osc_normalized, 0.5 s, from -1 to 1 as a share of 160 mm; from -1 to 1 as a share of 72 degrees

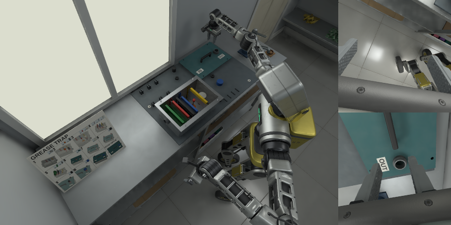R 368 -702 210, -6 -8 -99, 79 -62 0, 42. L 382 291 263, 24 -19 -95, -43 -90 7, 110. Base. Camera 458 563 1219, 9 -50 -86, -98 -19 1

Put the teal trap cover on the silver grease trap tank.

[0.043, 0.058, -0.401, 0.000, 0.000, 0.000, 0.24, 0.000, 0.000, 0.000, 0.000, 0.000, 0.000, -1.00, 0.000, 0.000, 0.000]
